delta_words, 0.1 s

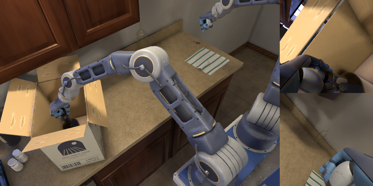R 290 572 920, 0 100 0, -56 0 83, 0, tips 17 37 67, 15 40 104, 5 37 63, -8 33 56. L -390 705 523, 0 100 0, 95 0 30, 23, tips 13 -20 105, 20 -55 106, 5 -56 105, -8 -36 47. Camera 995, -5 75 66, 100 7 0

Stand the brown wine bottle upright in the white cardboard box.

R right 0t501501500i500501500m500500500r500500500 L right 0 tipaway 0 open 5t500503500i500496500m501496500r500500500
